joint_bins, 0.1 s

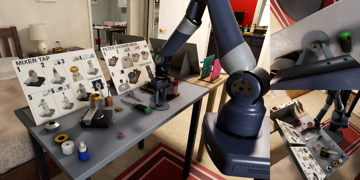R joints 42 38 104 0 37 1, 346 -257 838, 1 0 -100, 68 73 0, 50. Torso joints 480. Base. Camera 384 623 1271, 10 -91 -40, -99 -11 1

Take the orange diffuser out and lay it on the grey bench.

129 118 126 128 140 131 115 128 128 128 128
